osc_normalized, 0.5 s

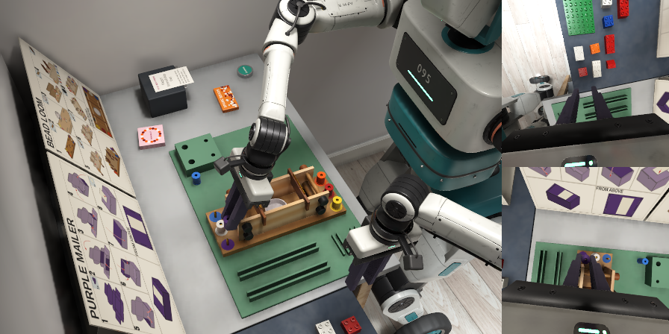R 589 44 119, 33 0 -94, 3 -100 1, 20. L 395 286 157, 14 1 -99, 99 6 14, 31. Base. Camera 758 681 1114, -20 -60 -78, -95 32 0

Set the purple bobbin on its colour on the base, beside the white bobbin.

[0.015, 0.031, -0.194, 0.001, -0.003, 0.033, 0.86, 0.000, 0.000, 0.000, 0.000, 0.000, 0.000, 0.52, 0.000, 0.000, 0.000]
